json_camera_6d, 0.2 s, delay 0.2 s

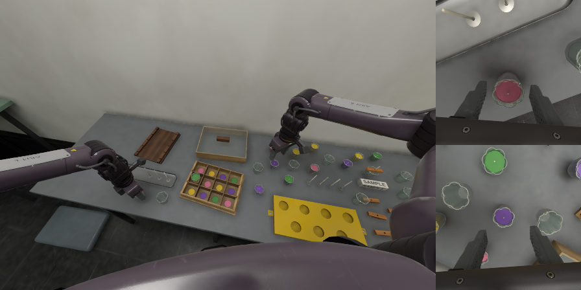R 273 44 715, 1 62 79, -89 36 -28, 58. L -348 207 683, 0 62 78, 76 51 -40, 58. Base. Head -9 52. Camera 1562, 0 -62 -79
{"right": {"position": [0.273, 0.044, 0.715], "rotation": [0.453, 0.699, -0.554, -0.892, 0.359, -0.276], "gripper": 0.058}, "left": {"position": [-0.348, 0.207, 0.683], "rotation": [0.649, -0.596, 0.473, 0.761, 0.507, -0.404], "gripper": 0.058}, "base": [0.000, 0.000, 0.000], "head": [-0.153, 0.901]}

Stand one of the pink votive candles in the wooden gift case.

{"right": {"position": [0.273, 0.044, 0.715], "rotation": [0.453, 0.699, -0.554, -0.892, 0.358, -0.276], "gripper": 0.058}, "left": {"position": [-0.348, 0.207, 0.683], "rotation": [0.649, -0.599, 0.470, 0.761, 0.509, -0.402], "gripper": 0.035}, "base": [0.000, 0.000, 0.000], "head": [-0.151, 0.900]}
